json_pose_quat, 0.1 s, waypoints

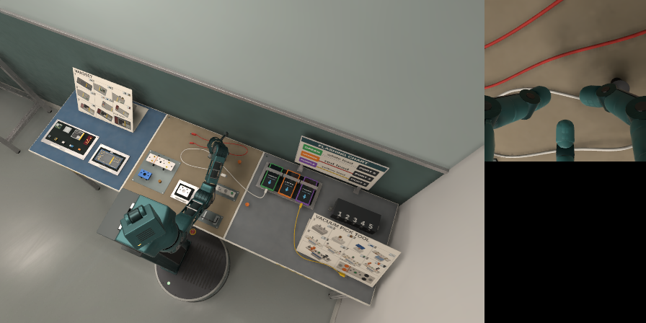R 6 583 63, -16 10 -98, 69 -70 -18, 33, tips 0 -25 152, 21 12 153, -21 12 153. Base. Camera 528 -122 1848, -18 36 -91, 92 38 -3
{"arm": {"position": [0.006, 0.583, 0.063], "rotation": [0.078, -0.921, -0.378, 0.056], "gripper": 0.033, "thumb": [0.000, -0.025, 0.152], "index": [0.021, 0.012, 0.153], "middle": [-0.021, 0.012, 0.153]}, "base": [0.000, 0.000, 0.000]}

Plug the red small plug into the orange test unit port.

{"arm": {"position": [-0.083, 0.590, 0.063], "rotation": [0.207, -0.845, -0.470, 0.148], "gripper": 0.026, "thumb": [0.000, -0.022, 0.152], "index": [0.016, 0.010, 0.152], "middle": [-0.017, 0.010, 0.152]}}
